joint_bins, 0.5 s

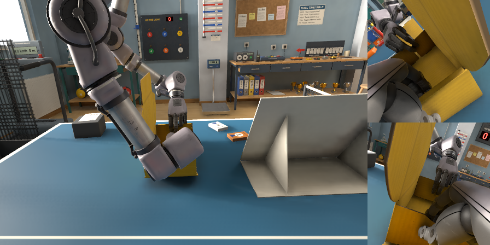R joints -33 10 59 -92 69 50, 31 -120 53, -20 45 -87, 34 86 37, 6, tips 18 43 124, 21 56 123, 5 71 125, -11 40 66, -27 38 60. L joints -29 5 80 -132 68 52, 103 102 50, 0 -6 -100, 24 97 -6, 26, tips 15 -29 123, 23 -70 125, 5 -70 125, -12 -41 60, -27 -38 57. Torso joints 679. Base. Camera -50 -731 401, 21 91 -35, 97 -24 -4

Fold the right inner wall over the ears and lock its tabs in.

128 128 128 128 128 128 0 128 128 128 128 128 128 128 128 128 128 128 128 128 128 128 122 122 144 101 122 142 48 128 127 127 128 130 128 128 130 128 128 127 127 128 128 128 128 128 128 128
